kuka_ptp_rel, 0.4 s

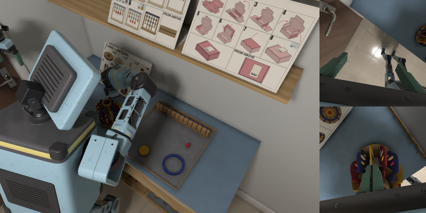R joints 125 11 -119 86 -71 66 118, 508 -41 155, 1 0 -100, -78 -63 0, 3. L joints 167 66 -114 100 -63 116 -145, 377 414 463, 0 1 -100, 0 -100 -1, 110. Torso joints 463. Base. Camera -287 -538 1157, 63 17 -76, 26 -97 0

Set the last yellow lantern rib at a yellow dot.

R: PTP_REL {A1 -0.24, A2 -0.10, A3 0.03, A4 -0.51, A5 0.29, A6 0.34, A7 -0.43}
R: GRIP(17.6)
L: PTP_REL {A1 0.00, A2 -0.04, A3 0.01, A4 -0.05, A5 0.01, A6 0.01, A7 -0.01}
